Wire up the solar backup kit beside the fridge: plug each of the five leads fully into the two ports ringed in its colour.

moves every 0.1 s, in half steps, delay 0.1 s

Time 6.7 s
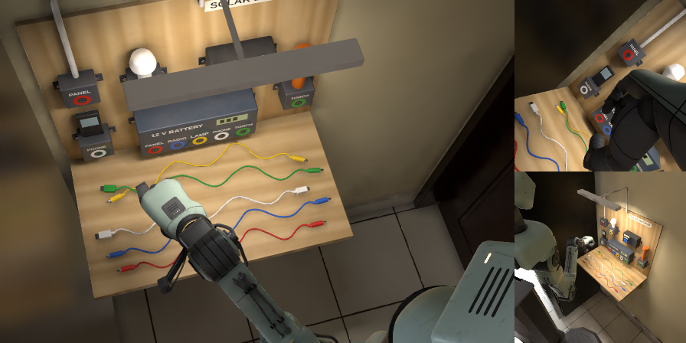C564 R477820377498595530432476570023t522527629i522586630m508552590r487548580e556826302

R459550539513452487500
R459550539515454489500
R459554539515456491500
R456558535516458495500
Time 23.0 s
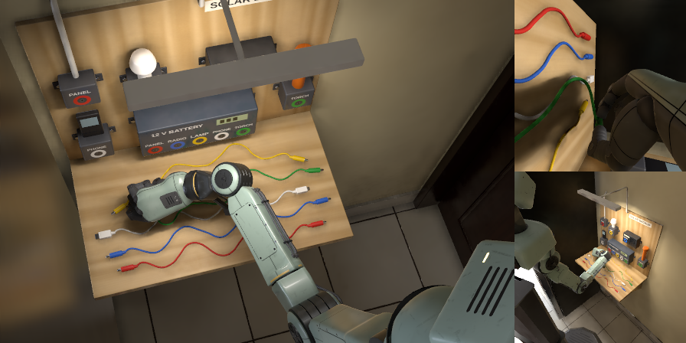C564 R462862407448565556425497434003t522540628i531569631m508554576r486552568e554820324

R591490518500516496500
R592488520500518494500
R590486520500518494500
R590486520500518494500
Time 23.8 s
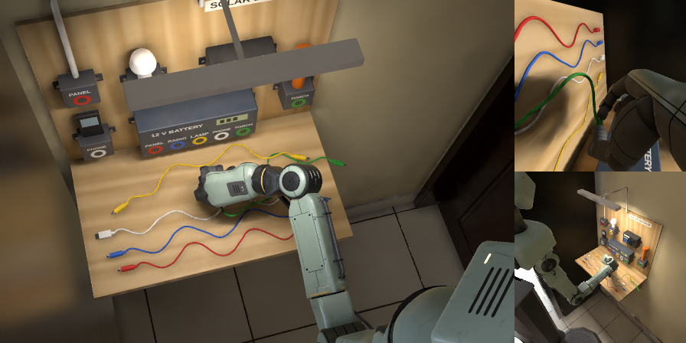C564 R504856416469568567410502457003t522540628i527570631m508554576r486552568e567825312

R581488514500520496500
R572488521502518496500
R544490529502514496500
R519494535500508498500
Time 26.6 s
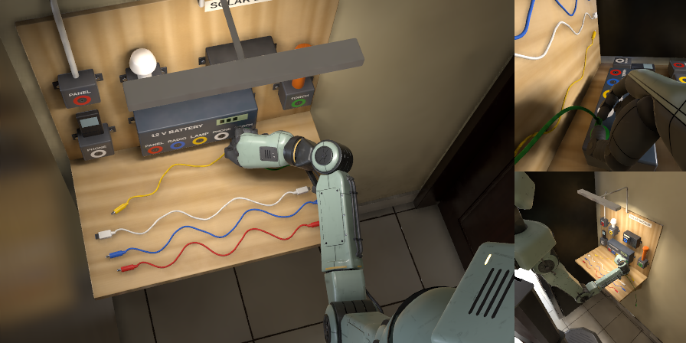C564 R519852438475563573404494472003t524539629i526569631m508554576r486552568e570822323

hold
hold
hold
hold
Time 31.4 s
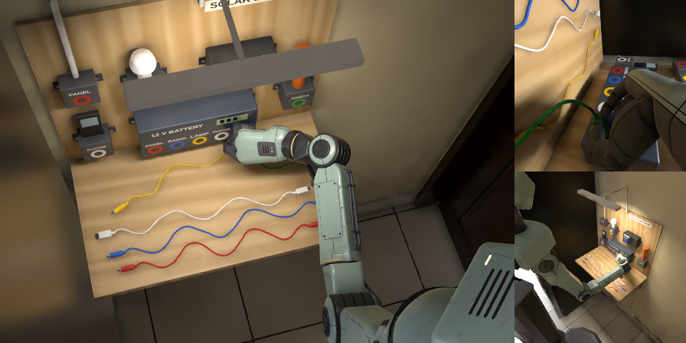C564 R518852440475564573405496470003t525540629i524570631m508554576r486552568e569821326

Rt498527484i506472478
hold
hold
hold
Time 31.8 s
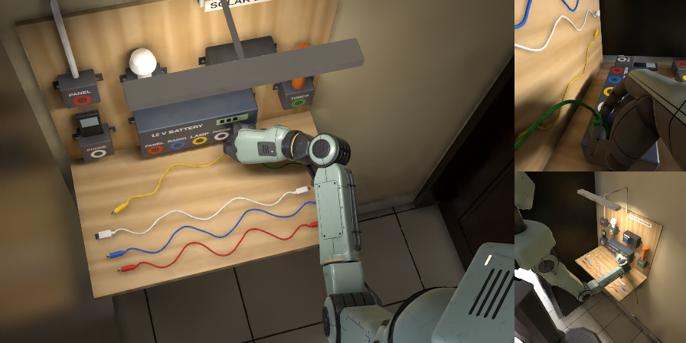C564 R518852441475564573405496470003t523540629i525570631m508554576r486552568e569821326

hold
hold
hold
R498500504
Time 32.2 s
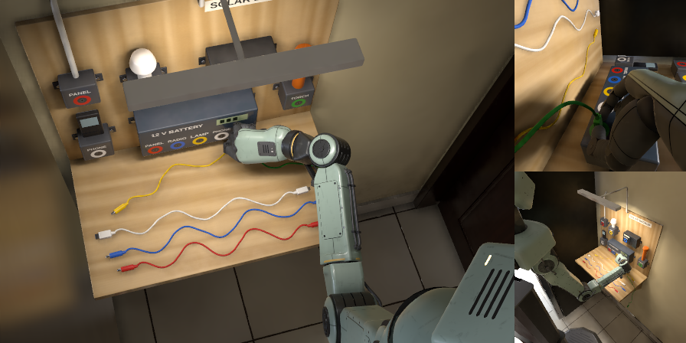C564 R518852441475564573405496470003t523540629i525570631m508554576r486552568e570821326

R496500502t499521489i504478485
Rt499507497i501492496
Rt500499500i500500501
Ri500501500
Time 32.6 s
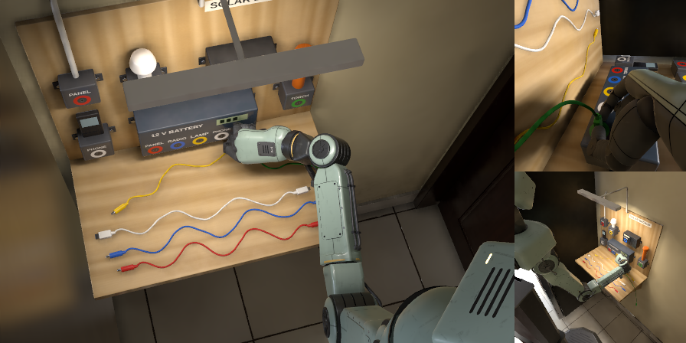C564 R518852440475564573404496471003t523539629i525570631m508554576r486552568e569821326

Rt500499500
Ri500502500
Rt500498500i500503500
Rt499495500i499507499m500499504r500499503
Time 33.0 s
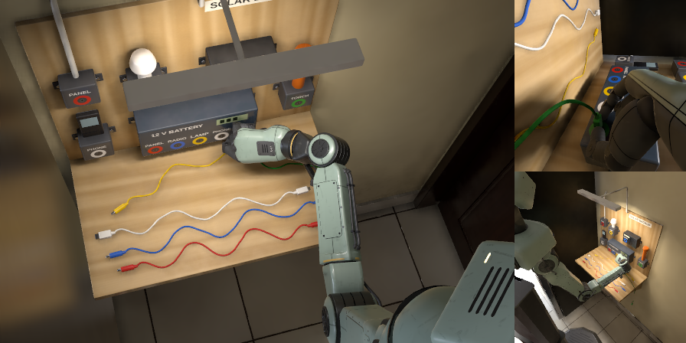C564 R518852441475564573404497471006t524537629i525572632m508554576r486552568e569821326

R500500498i499505499m500500507r500499506
Rt499498499m500500507r500499506
Rt499501500m500500507r500499506
R503500492500500498500t500503500i500499500m500499506r501498505
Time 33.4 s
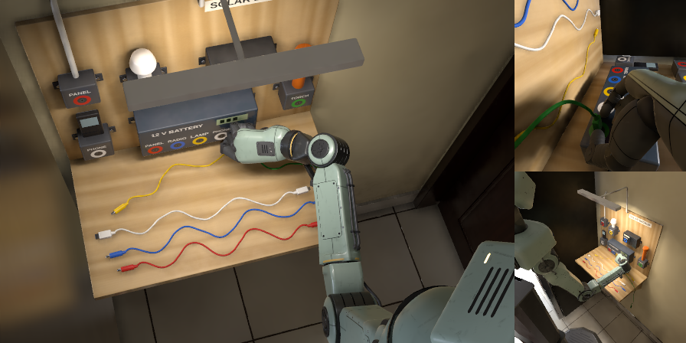C564 R518852441475564573404497471013t523533629i524577631m508553583r486551574e569821326

R509500483500502496500m500499505r501498505
R510500477500502494500t500502500
R510500475500502494500
R509502479500502494500
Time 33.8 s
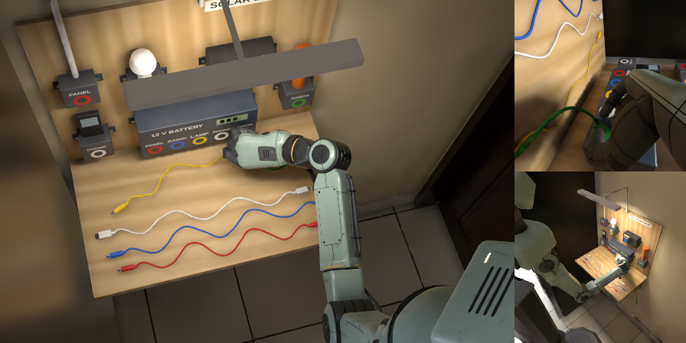C564 R520852436479565573404500472009t522536629i524576631m508552589r487549579e570823322

R505502488
R502502494
hold
hold
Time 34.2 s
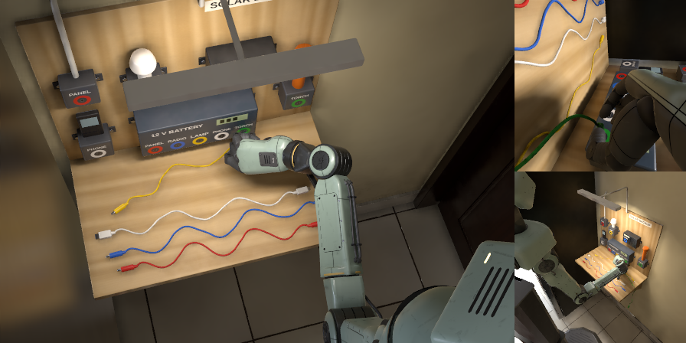C564 R521852434480565573404502472009t522536629i524576631m508552589r487549579e570823320

R500498500i500498500
Rt500504500i500495500
hold
Ri501495500
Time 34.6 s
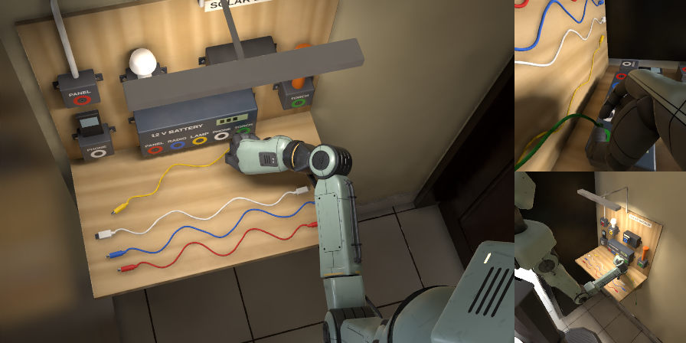C564 R521852434480565573404502472006t522538629i524573631m508552589r487549579e570823320

Rt500502500i501496500
hold
Rt500503500
Rt500500499i500499499
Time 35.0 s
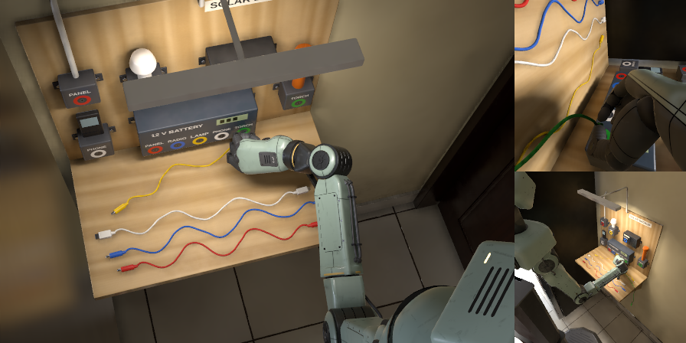C564 R521852434480565573404502472000t522541629i525569631m508552589r487549579e570823320

Rt500504497i500495497m500500499r500500499
R498500504t500501500i499500500m500500501r500500501
R499500510t500502500i500499500r499500500
R497500510t500501501i500503501r500500501
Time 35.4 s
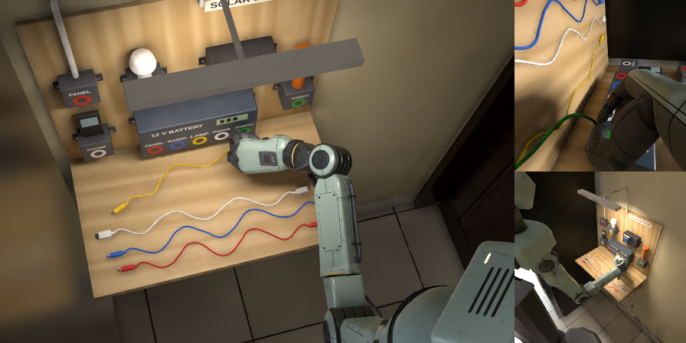C564 R521852435480565573404502472000t523543628i525567630m508552589r487548580e570823321

R497500510
R499500510
R499502512i499502502
R497502512i499501501
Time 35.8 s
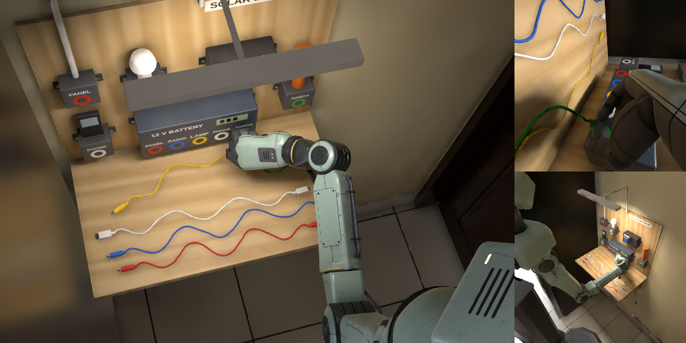C564 R520852438480565573404502472000t523544628i525569630m508552590r487549580e569822323

R497500510
R499498508
R498500506
R498500504i500499500
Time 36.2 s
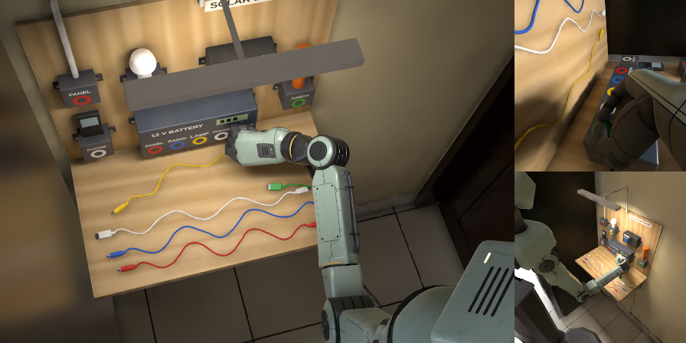C564 R520852440480565573404502472000t523544628i524569631m508552590r487549580e569822325

hold
hold
hold
hold
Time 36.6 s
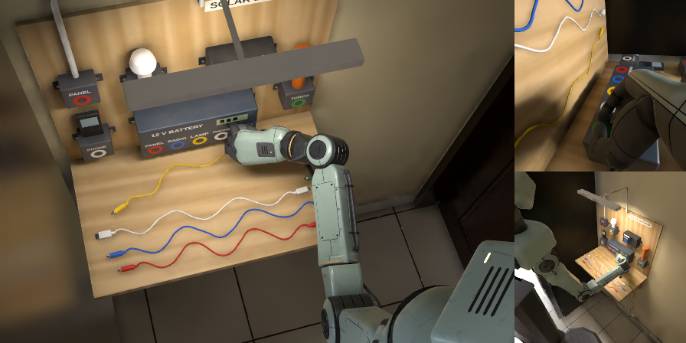C564 R520852440480565573404502472000t523544628i524569631m508552590r487549580e569822325

R500500502
R498502504t500498500i500502499
Rt500495500i500505499
Rt499494500i499506500
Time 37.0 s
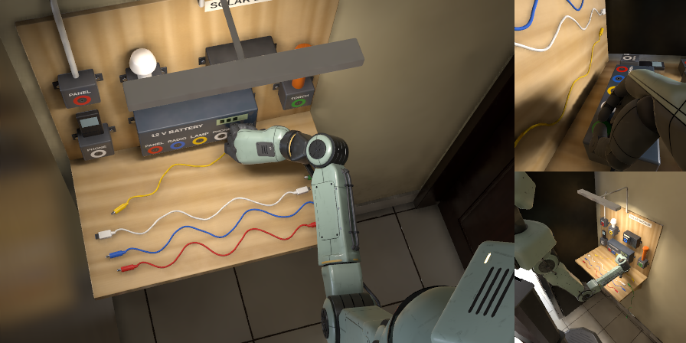C564 R520853440480565573404502472000t523543628i524569630m508552590r487549580e569821326

Rt500495500
hold
Ri500501500
hold
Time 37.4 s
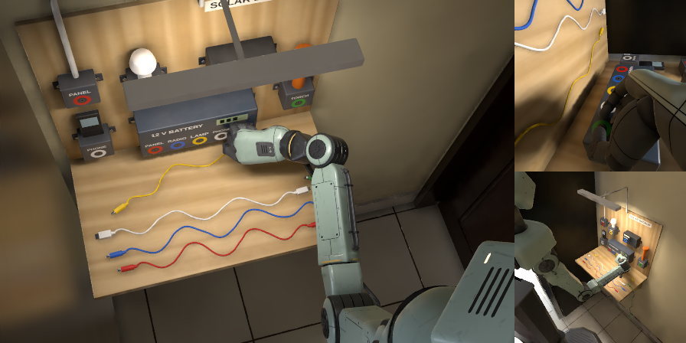C564 R520852440480565573404502472007t522538628i524575631m508552590r487549580e569821326

R502500496
R501498492t500499500i500502500
R503496488t500496500i500505500
R505492484
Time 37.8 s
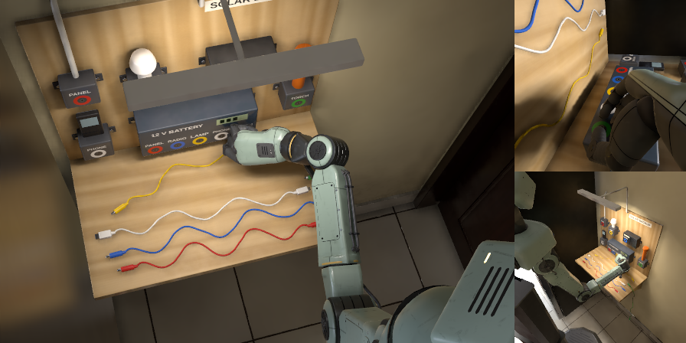C564 R520852439480565573404502472008t522537628i524576631m508552590r487549580e569822325

R505482482i499503500
R505472482
R507470479
R506476475
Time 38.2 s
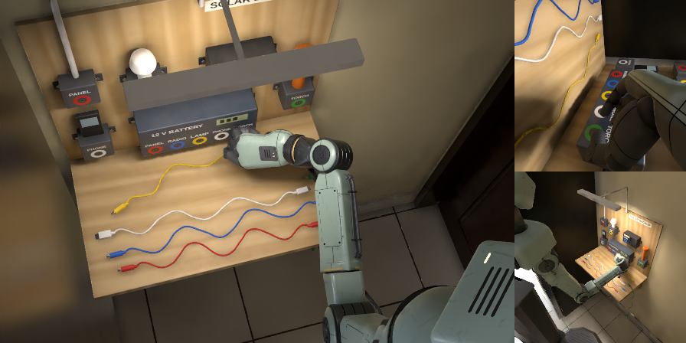C564 R521847435480565573404502472013t522534628i523580631m508552590r487549580e570823322

R503486484
hold
hold
hold
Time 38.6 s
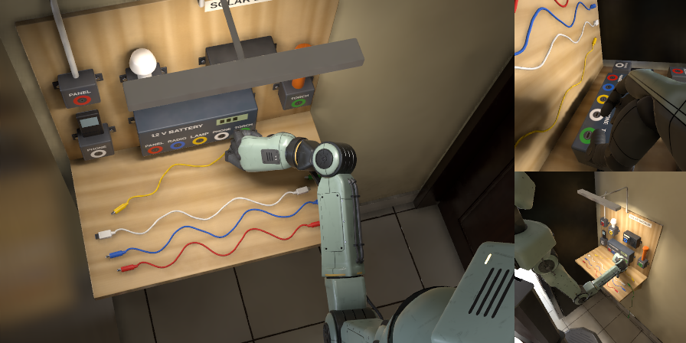C564 R522845432480565573404502472013t522534628i523580631m508552590r487549580e570824319

hold
hold
hold
hold
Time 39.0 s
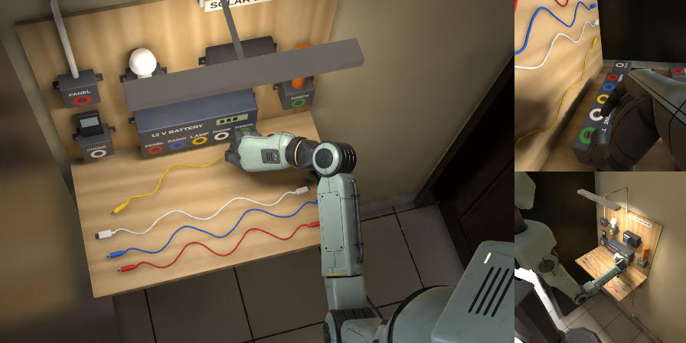C564 R522845432480565573404502472013t522534628i523580631m508552590r487549580e570824319

hold
hold
hold
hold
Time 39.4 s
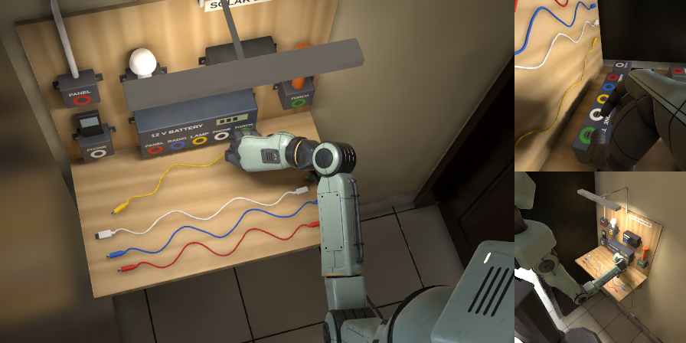C564 R522845433480565573404502472013t522534628i523580631m508552590r487549580e570824319

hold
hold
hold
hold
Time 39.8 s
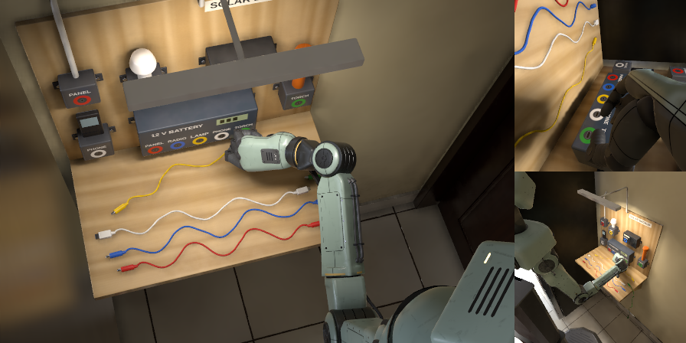C564 R522845433480565573404502472013t522534628i523580631m508552590r487549580e570824319

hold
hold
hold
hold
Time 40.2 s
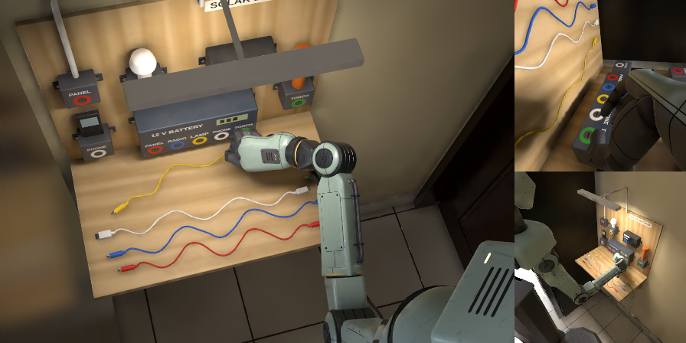C564 R522845432480565573404502472013t522534628i523580631m508552590r487549580e570824319

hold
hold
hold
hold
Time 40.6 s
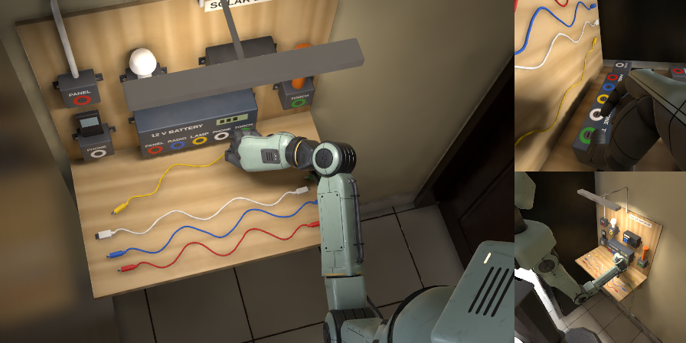C564 R522845432480565573404502472013t522534628i523580631m508552590r487549580e570824319

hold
R512504499490512505500t500498500i500501500
R526508498481524509500
R534510496477532514500
R538510495473536516500
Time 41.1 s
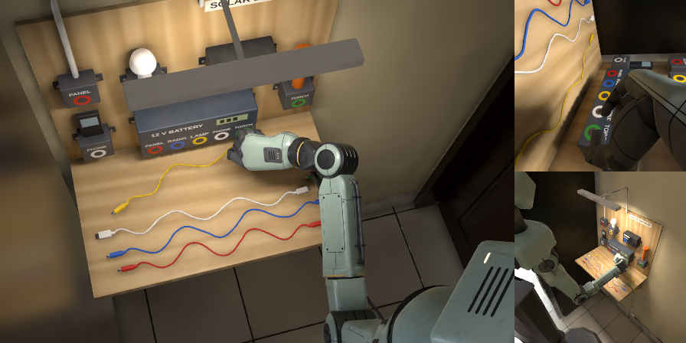C564 R526846432485571569401495484015t522532628i523581631m508552590r487549580e571824317

R540510497471538516500
R540508499473538516500
R540510497473538518500
R540512497473538518500
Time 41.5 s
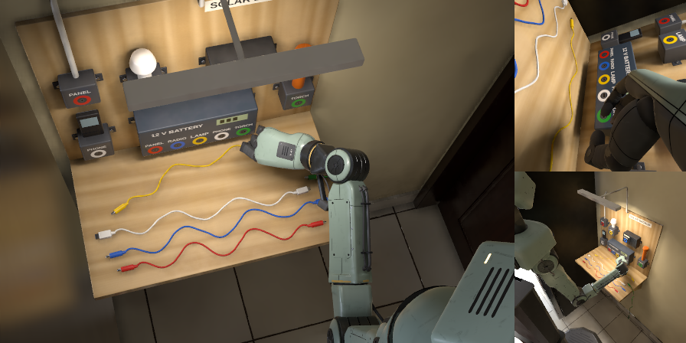C564 R534849431493582557402483512015t522532628i523581631m508552590r487549580e572825316

R542512499475538518500
R542512499477540518500
R542514497475540518500
R542516497475540518500
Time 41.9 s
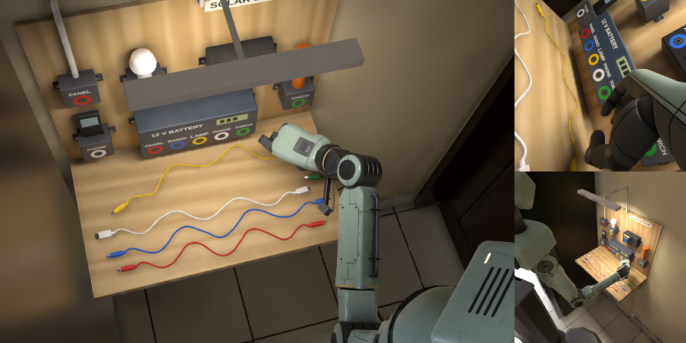C564 R543852430495591541414475544015t522532628i523581631m508552590r487549580e573825313

R542516497477540516500
R544514497475540518500
R542510495475538518500
R542510495475538518500
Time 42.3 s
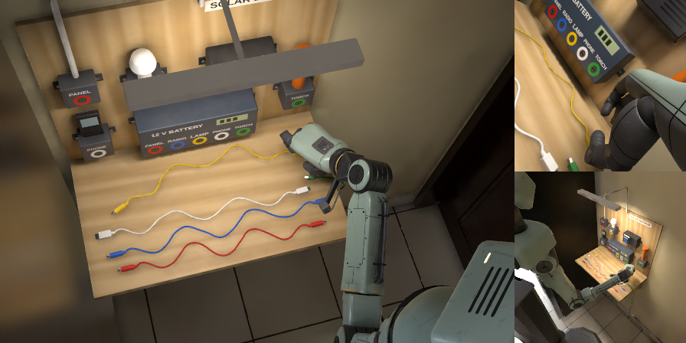C564 R554856428490597523439476576015t522532628i523581631m508552590r487549580e575826311

R542510495475540518500
R542510497477540516500
R540512497479538516500
R536518495481534513500
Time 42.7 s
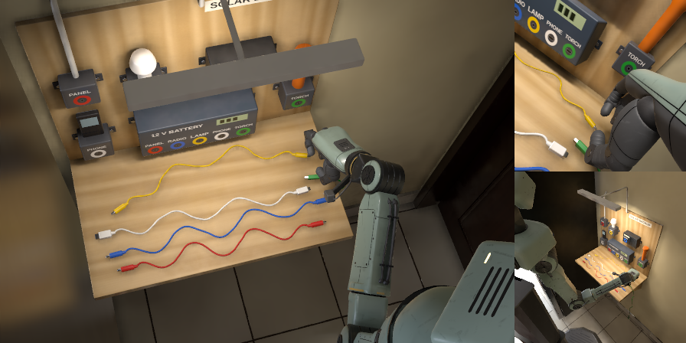C564 R563858427481598509468485594015t522532628i523581631m508552590r487549580e576826311

R526526496485526511500
R516530497490518507500
R510520499496508502500
hold
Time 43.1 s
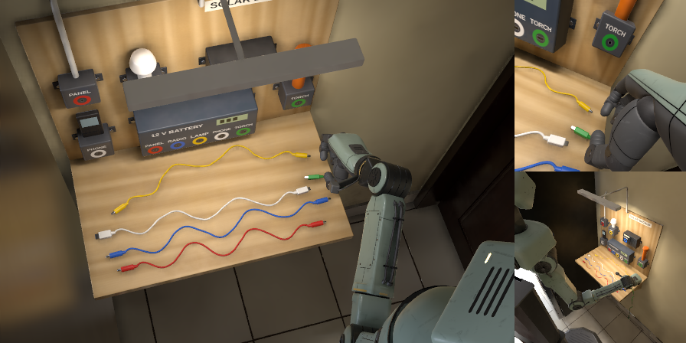C564 R568864425475597503487493599015t522532628i523581631m508552590r487549580e577826311

R500500500
hold
R498502500t500501500i500498500
R494508500500502500500t500502500i500498499m500500499
R488520499500506500500t500506498i501494497m500500497r500500497
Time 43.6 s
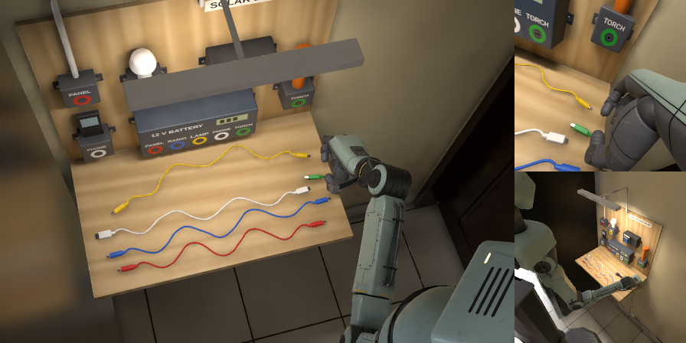C564 R568864426475597503486493599015t522532628i523580631m508552590r487549580e577826311

R482530499500506498500t500501500i500499500m500501500r499500500
R480536499500506498500t500504499i500496499m500500499r500500499
R486540501500506500500t500498502i500502502m500500502r500500502
R492540501t500499501r500500501
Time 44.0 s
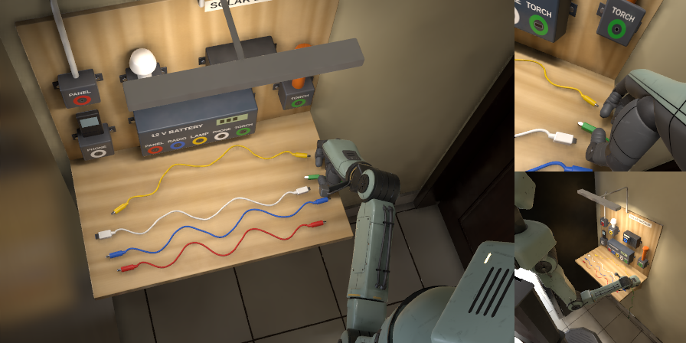C564 R565870426476597504491494599010t522535628i523577630m508552589r486548579e575826309

R496528500
R500514500
R500506498
hold
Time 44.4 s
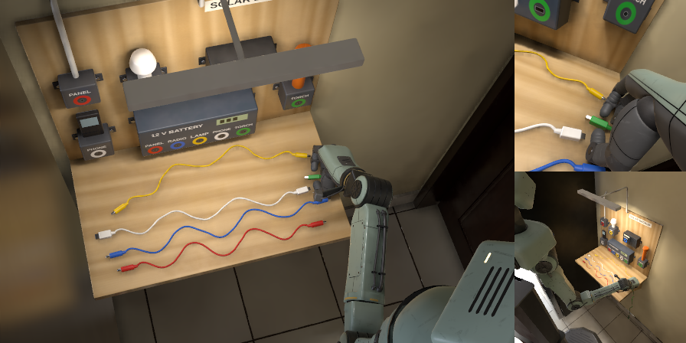C564 R563877426476597504492494599012t522534629i524578631m508552590r486548580e575826308

hold
Rt500502500i500498500
Rt500505500i500495500
Ri500495500
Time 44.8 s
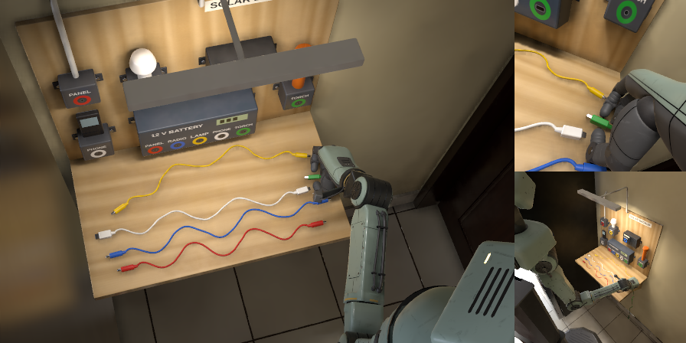C564 R563877426476597504492494599011t522535629i524578631m508552590r486548580e575826308

Ri501495500
Ri501495500
Rt500501500i501495500
Rt500501500i500495500
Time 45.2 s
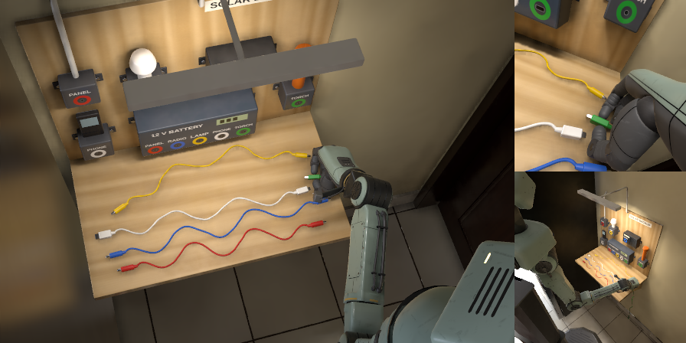C564 R563877426476597504492494599003t522540629i524572631m508552590r486548580e575826308

Rt500503500i500495500
Rt500504500i501495500
Rt500502498i500498498m500500499
Rt501507496i502493495m500500497r500500497
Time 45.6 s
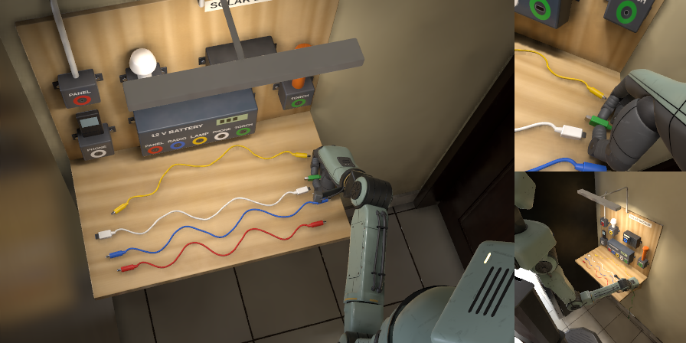C564 R563877426476597504492494599000t522541629i525567632m508552590r486548580e575826308

Rt501512493i502488492m500499496r500500496
Rt502513494i503487492m500500496
R498496500t502513494i503486492m500500496r500500497
R494492500t502513495m500500496r500500497
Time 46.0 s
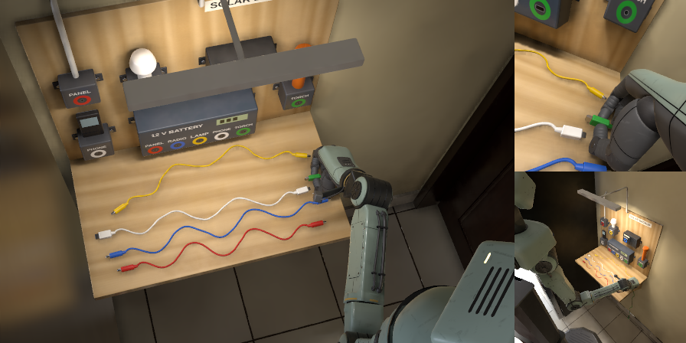C564 R563877426476597504492494599000t523543627i528566631m508552585r486549576e575826308

R484488499m500500496r500500497
R476482498m500500496r500501497
R468478496m500500496r500501497
R466476496
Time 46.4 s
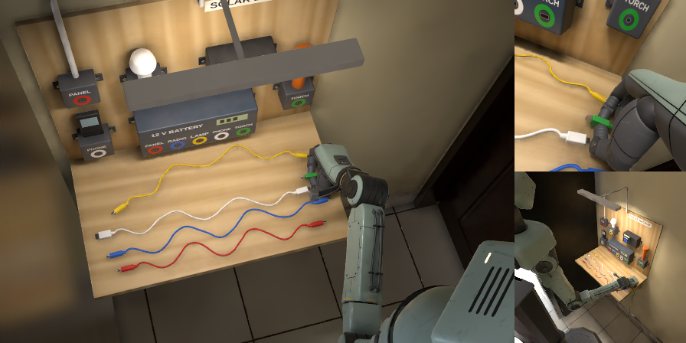C564 R559874425476597504492493599000t522543627i525566630m508552580r486549572e574826308

R478484498m500501497r500501497
hold
hold
Rm500501498r500501498
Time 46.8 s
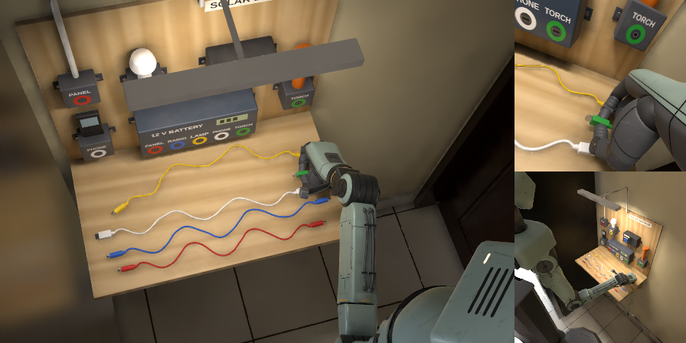C564 R555871425476597504492494599000t522543627i525566630m508553577r486550569e574826307

hold
hold
hold
hold
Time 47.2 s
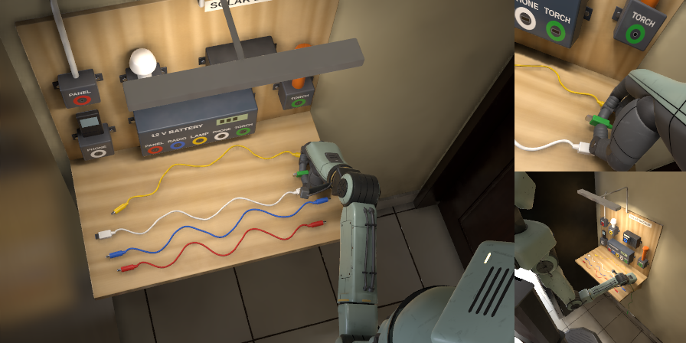C564 R555871425476597504492494599000t522543627i525566630m508554575r486551567e574826307

hold
hold
hold
hold
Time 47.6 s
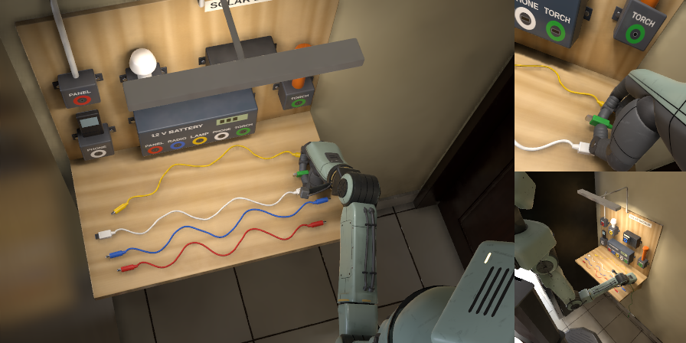C564 R555871425476597504492494599000t522543627i525566630m508554575r486551567e574826307

hold
hold
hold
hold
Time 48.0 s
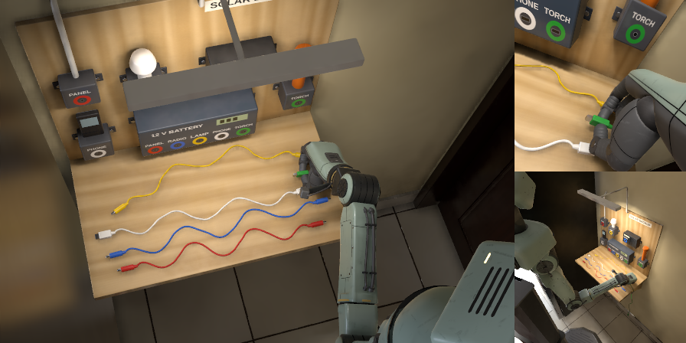C564 R555871425476597504492494599000t522543627i525566630m508554575r486551567e574826307

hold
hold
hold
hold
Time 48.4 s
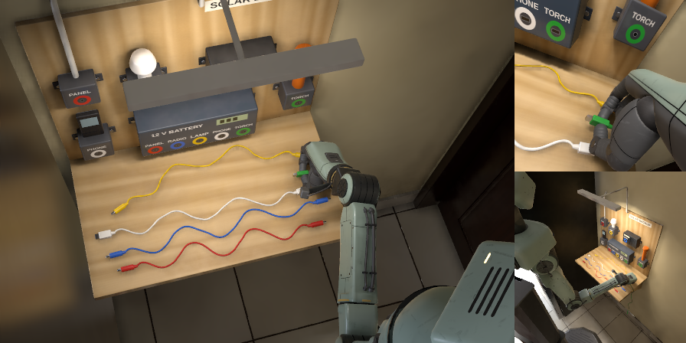C564 R555871425476597504492494599000t522543627i525566630m508554575r486551567e574826307

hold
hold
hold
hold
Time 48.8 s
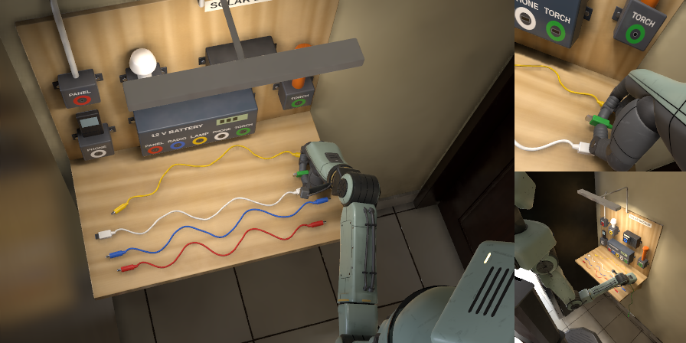C564 R555871425476597504492494599000t522543627i525566630m508554575r486551567e574826307

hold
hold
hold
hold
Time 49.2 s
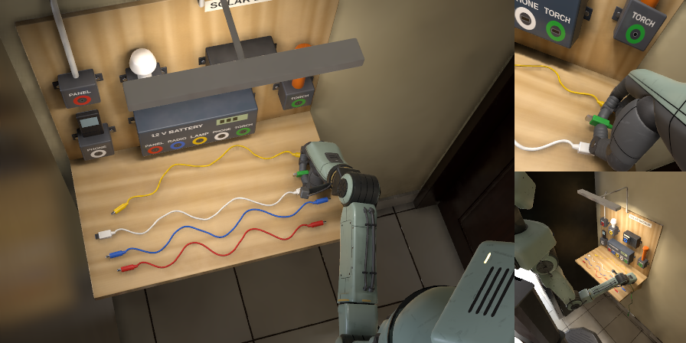C564 R555871425476597504492494599000t522543627i525566630m508554575r486551567e574826307

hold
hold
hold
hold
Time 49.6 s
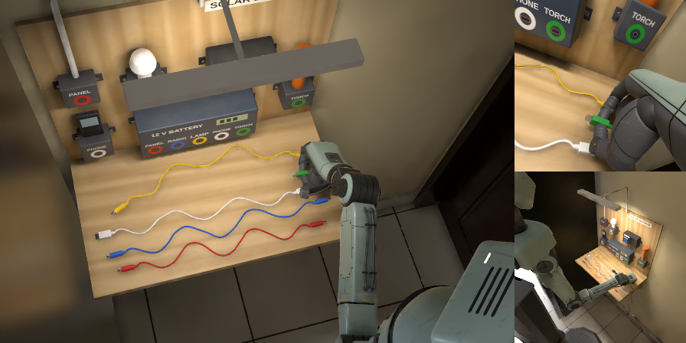C564 R555871425476597504492494599000t522543627i525566630m508554575r486551567e574826307

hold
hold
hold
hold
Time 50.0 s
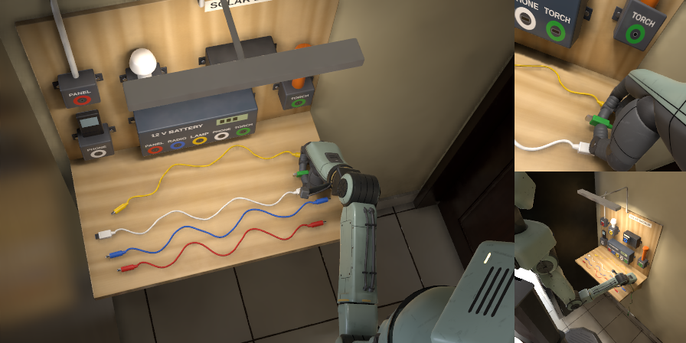C564 R555871425476597504492494599000t522543627i525566630m508554575r486551567e574826307

R472492498500496500500t504513495
R443486494502492500500
R429484491502490500500
R423484489500488500500
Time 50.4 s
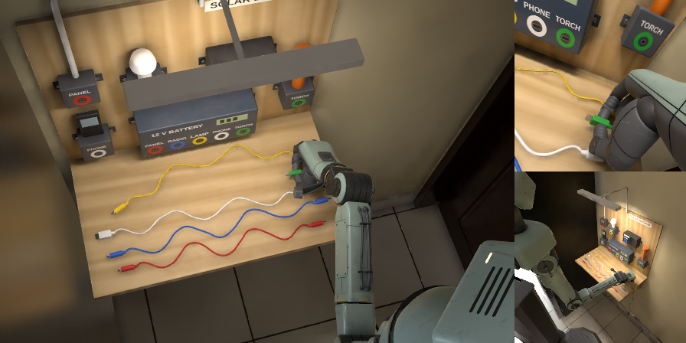C564 R549870425476597504489493599000t522543628i525566630m508554575r486551567e573826307

R421484488500488502500
R423486485502492502500
R423492485502496502500
R423494483
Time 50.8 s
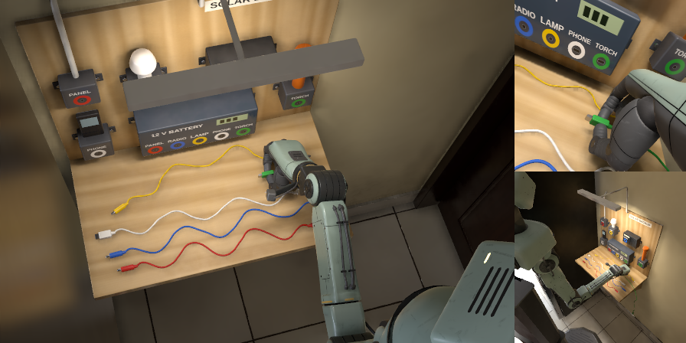C564 R530866421475597503481492598000t522543628i525566630m508554575r486551567e569826307

R422494479
R422492477500498500500
R422492477500496498500
R420494480500498496500
